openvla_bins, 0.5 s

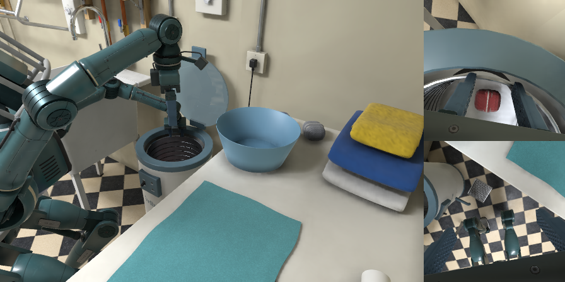R -110 -82 781, -1 84 54, 18 53 -83, 110. L -190 -35 1552, -4 57 82, 100 -4 7, 50. Camera 1433, 2 -84 -54

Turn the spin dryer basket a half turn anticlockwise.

128 128 128 128 128 128 255 93 133 119 130 68 89 115
